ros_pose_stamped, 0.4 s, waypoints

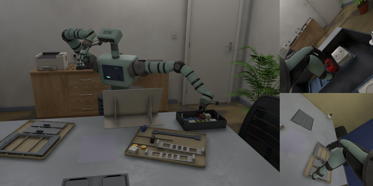R 487 4 448, 0 0 -100, 100 0 0, 81, tips 13 -10 103, 18 89 104, 3 90 105. L 86 720 46, 0 0 -100, 87 49 0, 36, tips 13 -6 104, 13 -73 105, 6 -37 55. Base. Camera 1738 913 742, -88 -37 -31, -38 92 0
right_pose: {position: {x: 0.4865, y: 0.0042, z: 0.4483}, orientation: {x: -0.708, y: -0.706, z: -0.002, w: 0.001}}
right_gripper: {position: 0.0806}
right_thumb: {thumb_x: 0.0126, thumb_y: -0.0104, thumb_z: 0.1033}
right_index: {index_x: 0.0178, index_y: 0.0890, index_z: 0.1043}
right_middle: {middle_x: 0.0034, middle_y: 0.0896, middle_z: 0.1053}
left_pose: {position: {x: 0.0864, y: 0.7203, z: 0.0464}, orientation: {x: 0.505, y: 0.863, z: 0.000, w: 0.001}}
left_gripper: {position: 0.0362}
left_thumb: {thumb_x: 0.0127, thumb_y: -0.0062, thumb_z: 0.1044}
left_index: {index_x: 0.0125, index_y: -0.0726, index_z: 0.1052}
left_middle: {middle_x: 0.0055, middle_y: -0.0373, middle_z: 0.0552}
base: {forward: 0.0000, left: 0.0000, turn_left: 0.000}

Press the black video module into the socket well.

right_pose: {position: {x: 0.4863, y: 0.0038, z: 0.4485}, orientation: {x: -0.708, y: -0.706, z: -0.002, w: 0.002}}
left_pose: {position: {x: 0.1073, y: 0.7084, z: 0.1098}, orientation: {x: 0.567, y: 0.824, z: 0.000, w: 0.000}}
left_gripper: {position: 0.0356}
left_thumb: {thumb_x: 0.0127, thumb_y: -0.0056, thumb_z: 0.1044}
left_index: {index_x: 0.0125, index_y: -0.0723, index_z: 0.1052}
left_middle: {middle_x: 0.0055, middle_y: -0.0368, middle_z: 0.0615}
